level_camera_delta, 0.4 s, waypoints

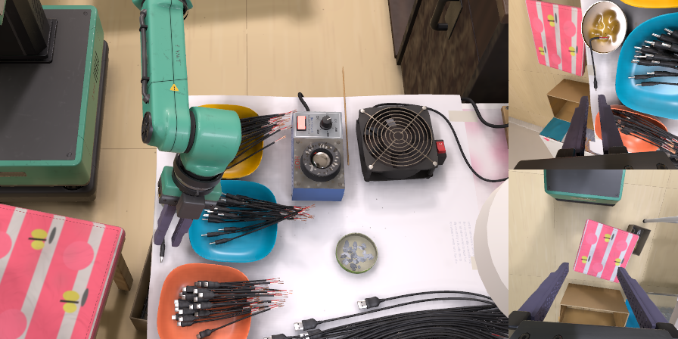R -483 977 499, 0 100 0, 100 0 1, 80. L -120 1039 397, -33 90 -28, 94 35 3, 16. Camera 1100, 1 90 44, 100 -1 0

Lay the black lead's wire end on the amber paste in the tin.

R500500500500500500500 L511441509500500500540
